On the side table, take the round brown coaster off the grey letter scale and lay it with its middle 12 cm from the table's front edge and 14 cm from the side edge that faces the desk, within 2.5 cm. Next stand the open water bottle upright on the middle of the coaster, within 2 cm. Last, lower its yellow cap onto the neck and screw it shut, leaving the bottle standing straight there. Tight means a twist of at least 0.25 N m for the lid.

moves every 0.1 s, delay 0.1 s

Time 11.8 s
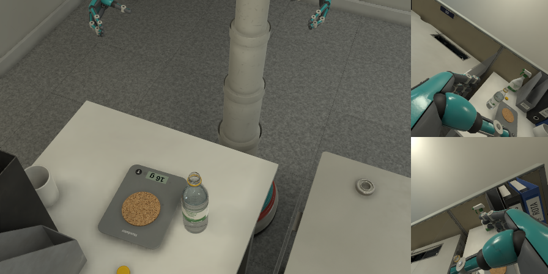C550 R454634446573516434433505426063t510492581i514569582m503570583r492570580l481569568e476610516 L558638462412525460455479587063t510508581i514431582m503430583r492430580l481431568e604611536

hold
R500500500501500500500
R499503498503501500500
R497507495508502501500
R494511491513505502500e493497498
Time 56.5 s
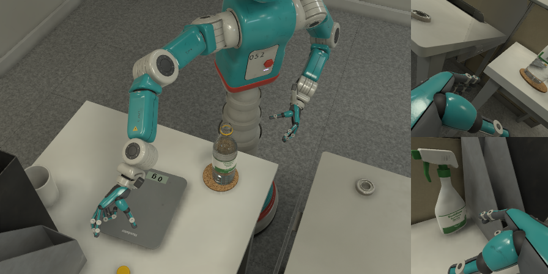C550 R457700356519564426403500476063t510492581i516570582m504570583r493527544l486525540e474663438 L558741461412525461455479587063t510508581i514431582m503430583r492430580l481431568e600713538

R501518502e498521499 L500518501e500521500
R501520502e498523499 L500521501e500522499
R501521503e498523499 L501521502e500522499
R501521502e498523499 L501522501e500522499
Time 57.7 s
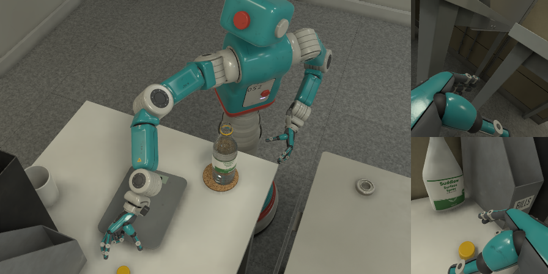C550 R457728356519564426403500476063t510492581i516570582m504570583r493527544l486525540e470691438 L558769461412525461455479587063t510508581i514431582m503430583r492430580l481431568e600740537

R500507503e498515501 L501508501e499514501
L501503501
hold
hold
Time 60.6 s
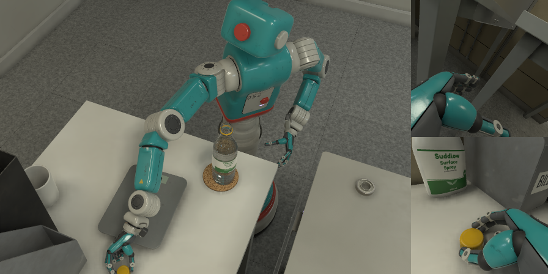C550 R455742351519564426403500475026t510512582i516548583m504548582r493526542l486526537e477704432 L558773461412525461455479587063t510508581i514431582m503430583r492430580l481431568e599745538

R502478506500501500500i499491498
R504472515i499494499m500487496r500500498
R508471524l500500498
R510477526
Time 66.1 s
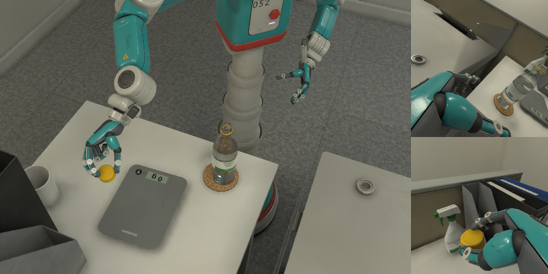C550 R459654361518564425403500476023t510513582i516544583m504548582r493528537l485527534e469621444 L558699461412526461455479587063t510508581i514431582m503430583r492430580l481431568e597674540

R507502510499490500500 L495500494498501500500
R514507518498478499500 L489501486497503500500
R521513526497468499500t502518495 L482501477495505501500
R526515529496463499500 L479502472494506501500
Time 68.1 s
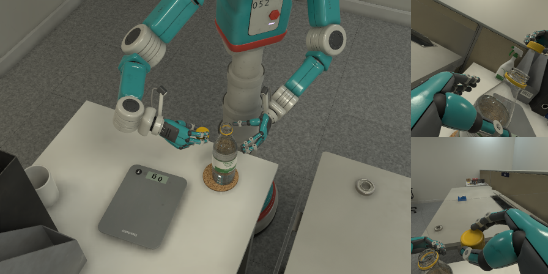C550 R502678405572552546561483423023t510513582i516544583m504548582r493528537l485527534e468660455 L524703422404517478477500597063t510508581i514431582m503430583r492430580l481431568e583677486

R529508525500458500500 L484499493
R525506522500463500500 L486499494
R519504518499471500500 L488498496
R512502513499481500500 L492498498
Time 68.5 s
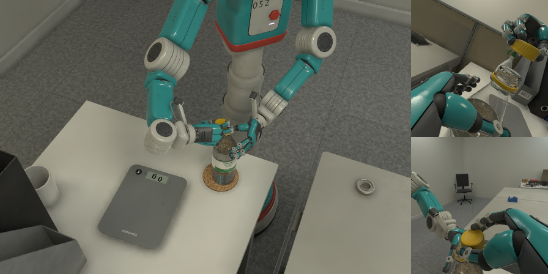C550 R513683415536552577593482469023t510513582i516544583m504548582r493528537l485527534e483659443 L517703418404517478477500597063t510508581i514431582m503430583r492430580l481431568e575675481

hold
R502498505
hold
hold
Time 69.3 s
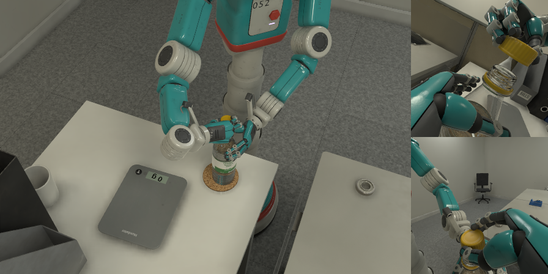C550 R516684418522553582597482486023t510513582i516544583m504548582r493528537l485527534e488659441 L514703417404517478477500597063t510508581i514431582m503430583r492430580l481431568e572674480

L501497504
R501498504
hold
hold
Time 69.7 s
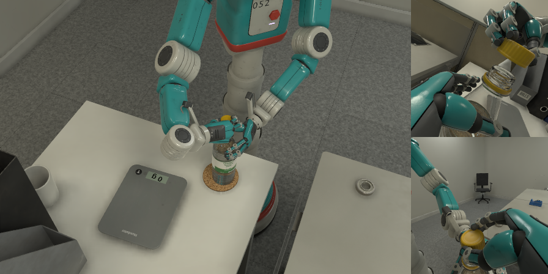C550 R516684418522553582597482485023t510513582i516544583m504548582r493528537l485527534e487659441 L514702417404517477477500597063t510508581i514431582m503430583r492430580l481431568e573675480

hold
R501499503501501501500 L500498503t500488501i500512501m500512500r500512500l500509504
hold
R501500504501502501500 L499499504t500488500i500511500m500512500r500511500l500509503
R501500504502503500500 Lt500491500i500509500m500512500r500512500l500512501
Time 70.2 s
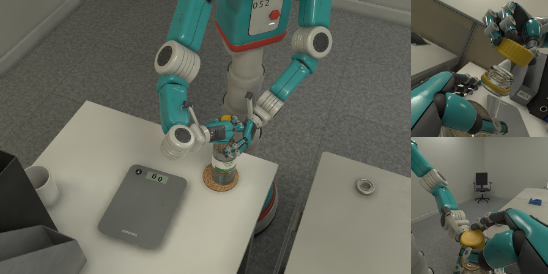C550 R516684418523552582597483484023t510513582i516544583m504548582r493528537l485527534e487659441 L514702417404517478477500597049t510499583i514440583m503439583r492439580l481438571e573675481

R500500504502504501500 Lt500502500i500510500m500512500r500512500l500504501
R500500503502505501500 L500498503t500495500i500499500m500499500r500501500
R501500504502505501500 L499498504t500486499i500499499m500497499r500502499l500503501
R501500504502504501500 Lt501478497i500502499m500498499r500503499l500502500
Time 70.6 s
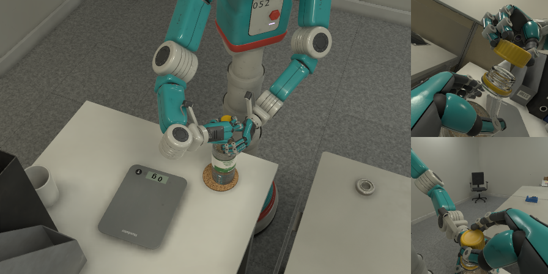C550 R516685418526550582596484479023t510513582i516544583m504548582r493528537l485527534e485660443 L514702418404517477477500597038t510498582i514450583m503450583r492447581l482443572e573675481

R501500504502503501500e498498500 Lt501479497i500506499m500502499r500502499l500502501
R501500503502503500500e499497499 L500499503t501479496i500507499m500505499l500504501
L499499503i500506499m500507499
R501500503501502500500 Lt500482496m500508499
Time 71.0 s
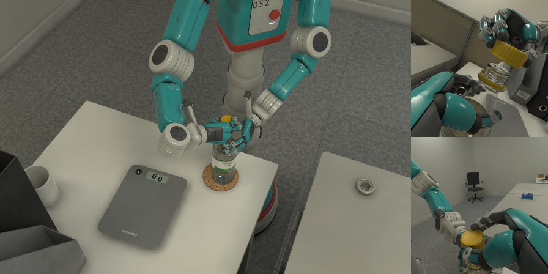C550 R516685419530548582595486473023t510513582i516544583m504548582r493528537l485527534e484661444 L514702418404517477477500597030t511489582i514452582m503447582r491443580l481439571e573675481

L500500503r500505500
L501501503
L501502503m500506499
hold
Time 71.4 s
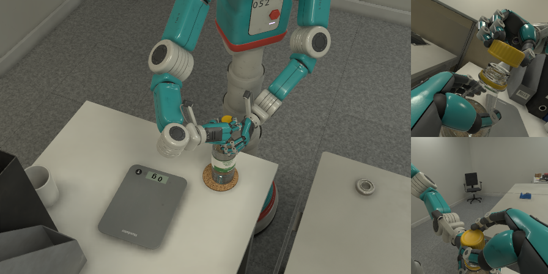C550 R516685419532547582595486471023t510513582i516544583m504548582r493528537l485527534e483661444 L513702419404517477477501597028t512489582i514453582m503448583r492443580l482440571e572675481

Lt498482496l499506502
Lr500505500
hold
hold
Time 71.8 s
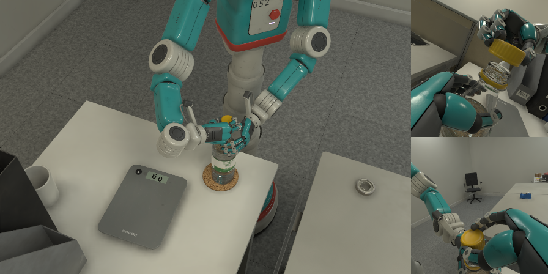C550 R516685419532547582595486471023t510513582i516544583m504548582r493528537l485527534e483661444 L513703419404517477477501597029t512490582i514453582m503448583r492443580l482439571e572675481

hold
R500499501
hold
hold
Lt497481495r500505500l499506502
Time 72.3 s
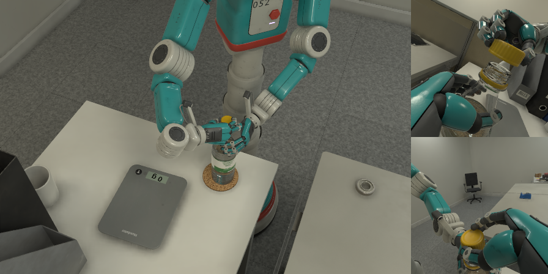C550 R516685419532547582595486471023t510513582i516544583m504548582r493528537l485527534e484661444 L513703419404517477477501597029t512490582i514453582m503448583r492443580l482439571e572675481

hold
hold
Rt503526491i498490497m499483493 Lt498472490i499508498m500509497r500506500
Rt504530488i498488496m499481492 Lt500464484i499513496m500512496r500507500
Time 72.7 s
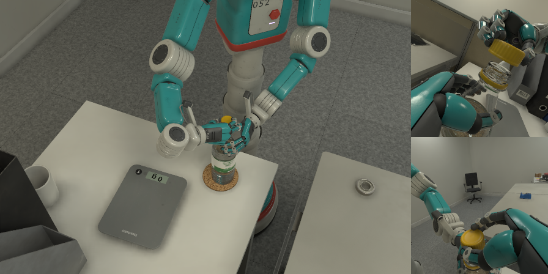C550 R516685419532547582595486471023t510513582i516544583m504548582r493528537l485527534e484661444 L513703419404517477477501597029t512490582i514453582m503448583r492443580l482438571e572675481

Rt504531487i498487495m499480491 Lt500463483i499514496r500508500l499507502
Rt502530488i499487496m499481492 Lt500464483i499515496m500514496
Rt501527490i499489497m499484493 L501500502i499515495r500508499l500507502
Rt499522493i500492498m500486495
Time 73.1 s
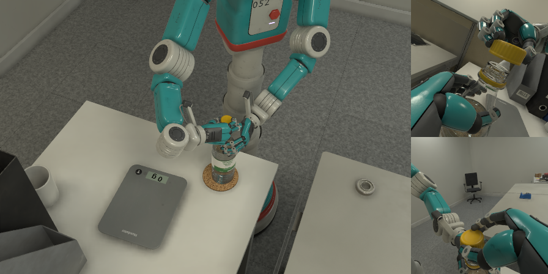C550 R516685419532547582595486471022t512513582i515544583m503547582r493528537l485527534e484661444 L513703419404517477477501597025t512487582i514454582m504449582r492444580l482439571e572675481

Rt497517496i500495499m502489496 Li499513495
R500499503498500500500t496511498i500498499m501492498 Lt499467485i499512496m499512496
R500500503494500498500t497508498i499499499m501493498 Lt499468486i500511496m499511496
R500500503492501497500t500507499i500501500m500494499r500500501
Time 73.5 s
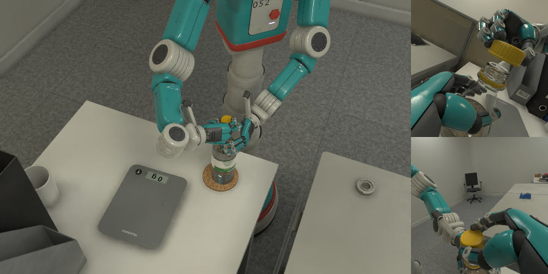C550 R516685419532548582595486472023t510512582i516544583m504548583r493528537l485527534e483661444 L513703419404517477477501597026t512488582i514454582m504449583r492443580l482438571e572675481

R499501502492501497500t501510498m500492497r500500502l501500501
R499501502494501497500t502516496i500497499m499489496 Lt499466485m500512496
R500502502t502525492i499492498m499485494
R501503502t503530488i498489496m499482492r500500499
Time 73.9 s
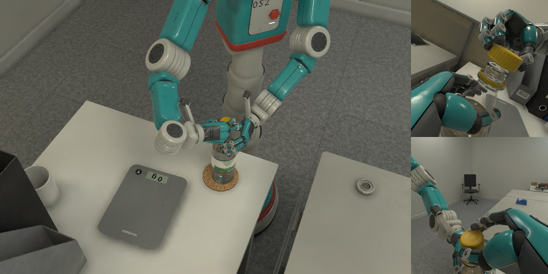C550 R515686419535555576594479472024t510512582i516544583m504548583r493528539l486527535e481662446 L513703419404517477477501597026t512488582i515455582m503449582r492444580l482439571e572675481

R501504502t503531487i498487496m499481491l500500499
R501503502t502530488
R501504503t500527489i499488496m501482492
Rt497521493i499490497m506485494r500501499
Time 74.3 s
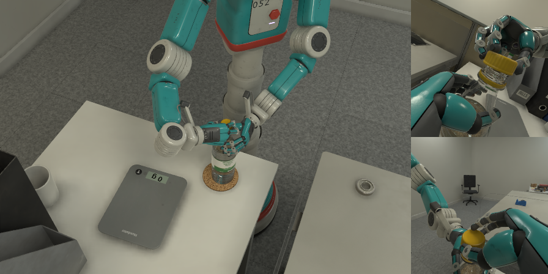C550 R515688419536555576593478472020t513515582i515544583m498547582r494528538l486527534e482662446 L513703419404517478477501597026t512488582i515455582m504449582r492444580l482439571e572675481

R501501502t494515496i499493498m506487495
Rt492511497i499496499m504490497 Lt498468486l501507502
Rt494509498i499498499m502492498
Rt495508498i499500499m501494498r500499500
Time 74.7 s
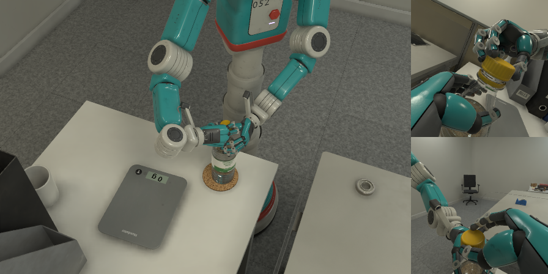C550 R516689419535555576594478472023t512513582i516544583m503547583r494529537l486527534e483662446 L513703418404517477477501597025t512487582i515455582m504449582r492444580l482438571e572675481

R500499502499501500500t497506499i500501500m501495499r500499501l500500501 Ll500504501
R500499502499507500500t497512498i499498500m500492498r500499502
R499499503500515500500t497519495i499494499m500488496 Lt498466485l500507502
R498500504500524500500t499528489i498489496m500483492 Li498512497l501509503
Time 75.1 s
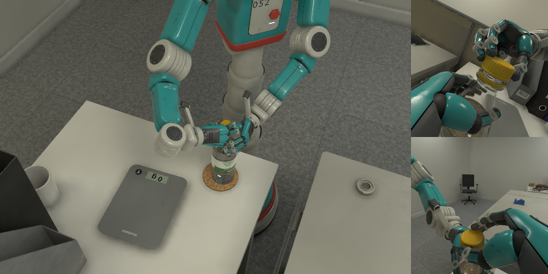C550 R516689419538555574592478469024t511512582i516545583m504548583r494528538l486527535e481663447 L513702419404517477477501597025t512487582i515455582m504449582r492443580l482438571e572675481

R498500504500531500500t499526490i499489496r500501499 Lt499465483i498512496m499513495l501510503
R498499504500534500500t498522492i499491497m500485494l500500499
R499499504500534499500t497520494m500486495r500500498 Li499513496l500505502
R499499504500534499500t497519494i499493498m500487495e477497539
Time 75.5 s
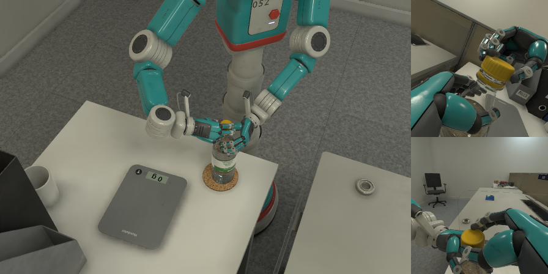C550 R515689419567555549569479431023t511514582i516545583m504548583r494528538l486527534e466666466 L513702419404517478477501597024t512486582i514455582m502450582r492444580l483439571e572675481

R499499504499534500500t497517495i499494498m500488495 Lt499467485r501508500l500505502
R500499504499534500500t496513497i499496499m500490496r499501500
R500500504500534500500t496511498i499497500m500491497l500501500 Lt499469486i500511496m501512496
R500499504500533500500t496514497i499496499m500489496 Lt498470487i500510497m501511496r500507499
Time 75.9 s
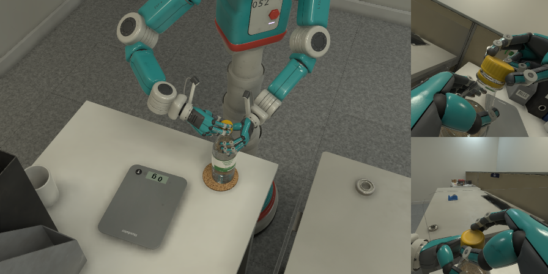C550 R515689419582555517534478408023t511513582i516544583m505548583r493528537l486527534e460664477 L513702419404517478477501597023t511486581i513456582m502450582r493445580l482439571e572675481

R501498504498531499500t497517495m499488495e481465492 Lt498472489i500509498
R502498504498531498500e486466478 Li500508498m500510497r500506499l500505501
R501499503499533499500t499518495i500496499e497487483
R499500503500535501500t500521494i500496499m501483493 Ll500507502
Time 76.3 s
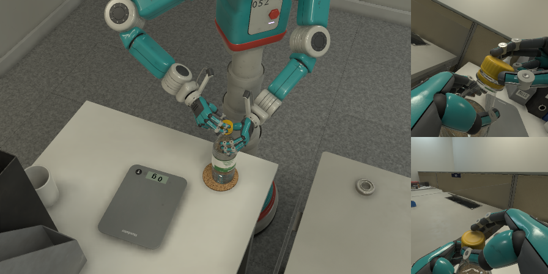C550 R516689420582554479490478403022t509514582i515542582m503549583r493529537l485528534e453652476 L513702419404517478477501597024t511487582i514455582m503450582r493444580l482438571e572675481

R500500504500535501500t501523492i499495498m500481491 Lt498471488i499509497l500508502
R501500504500535501500i499496499m500482492
R502500503500534501500t499521494i499498499m500486494
R502500502500534501500t499519495i500499500 Lt499469487m500511496
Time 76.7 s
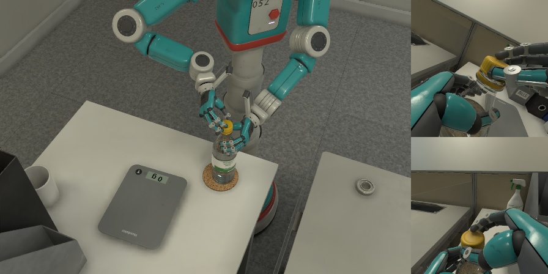C550 R515689420562554443445478419021t510514582i515541582m503548583r493529537l485528534e459663478 L513702419404517478477501597025t511487582i514455582m503450582r493444580l483438571e572675481

R502500502500534500500t498513497i500502501m500489496r500500499
R502500502500530500500t499506499i500504501m500494498
R502500502500524500500t499505499r500499501l501499501 Lt499468486i500510497l499509502
R501500502500515500500r500499502l501499502
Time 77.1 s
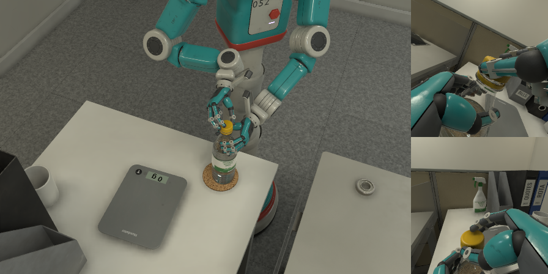C550 R516689420530555422415478452022t510513582i516542582m504549583r493529537l485528534e477679483 L513702419404517478477501597025t511487582i514455582m504450582r493444580l483438571e572675481

Rt499513498i499500500m500490497
Rt500520495i499495499m500486495
Rt502528489i499490497m500482492l500500499
Rr500500499
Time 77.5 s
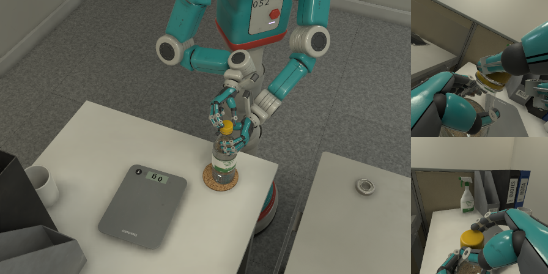C550 R516689420519555419409479464024t510513582i516544583m504548584r493528539l486527536e483682484 L513702419404517478477501597024t511487582i515456582m504450582r493444580l483439571e572675481

R500499501500500501500t500519495i499494498m499488495
Rt499504499i499501500m499497499r500501500l500500501
Rt499498500i500504501m499502500r500500501
Rt499496500i500507501m500504500
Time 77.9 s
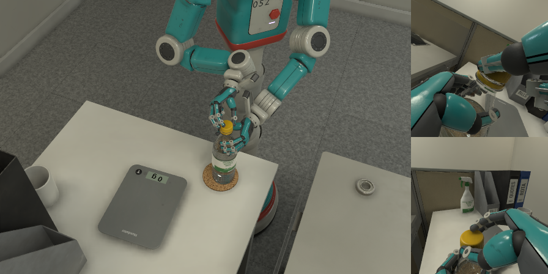C550 R516689420519555419409478464022t511513582i516542582m504548584r493528538l486527535e483682484 L513702419404517478477501597024t512487582i515456582m504450582r493443580l483439571e572675481

Rt500494500i500511501m500507500
Rt500490500i500512500m500509499r500500501l500500501 Lt499469487i499508497r499507500l498509502
Rt500494500m500506499
Rt500498500r500498503
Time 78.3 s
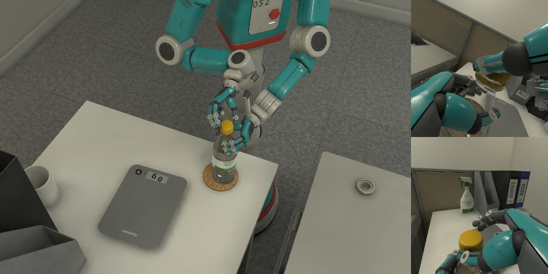C550 R516689420519555419409478464038t510506582i516553583m504556583r493528539l485527536e482682484 L513702419404517478477501597024t512487582i515456582m504450582r493443580l483438571e572675481

R500500501502498500500m500499500r500499503l500500501 Lt500467486i499510497m499512496r500508499l499510502
R499499500508492502500m500499500r500499502 Lt500466484i499511497
R499499499516485505500t500501500r500500502l501499502
R500498498524478508500l501499502 Lt500468485r500508499l499510502
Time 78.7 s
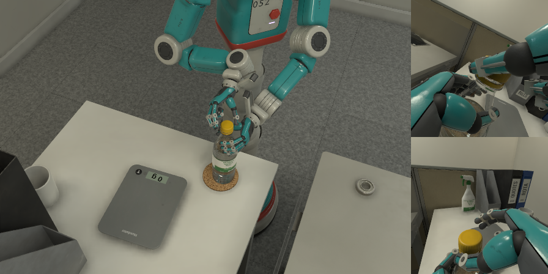C550 R515689420522559423411479459044t510504582i516557583m504557583r493527542l485527537e481682483 L513702419404517478477501597023t512486581i515456582m503450582r492444580l482440571e572675481

R500498498527475511500l500500501 Lt500470487i499510497
R501497498522478511500l500500501e494495487 Lt499471488i499508497l499509502
R503497499516483510500e528517514 Lt499473489i499507498m500511496
R502498500513486509500e564530531 Lt498474490i499506498m500510496r500507500
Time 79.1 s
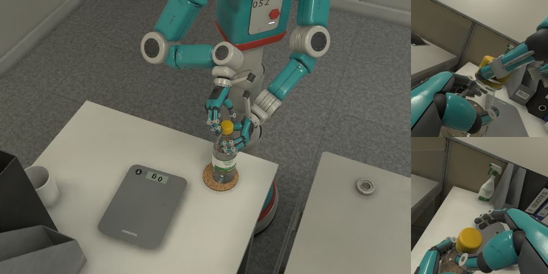C550 R515689420531584456432487428043t510504582i516557583m504557583r493526544l485526539e474677477 L513702419404517478477501597022t511485581i515457582m503451582r492445580l482441571e572675481

R500500501513487511500e577524526 Ll499507502
R501501500515482517500e562511501 Lt498475491
R503501499518477522500e534502479
R502500499516478522500 Lt499474490l499507502
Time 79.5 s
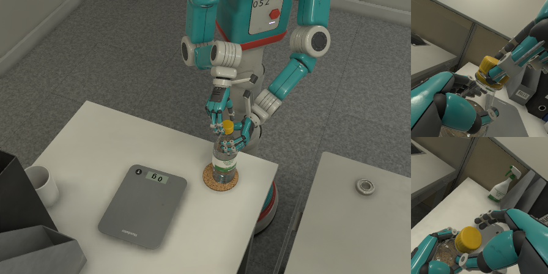C550 R516689420523595480451493413043t510504582i516557583m504557583r493526544l486526539e500686485 L513702419404517478477501597022t511486581i514456582m503451582r492445580l482440571e572675481

R501499500512483518500 Lt499473489i499507498
R501499501506490511500
R501500501502496505500
hold
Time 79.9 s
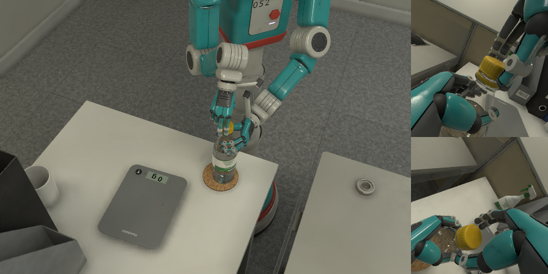C550 R516690420501600500475500403043t510504582i516557583m504557583r493526544l486526539e502686476 L513702419404517477477501597022t511486581i514456582m503451582r492445580l482440572e572675481

hold
R500499501 L501502502
hold
R500495501
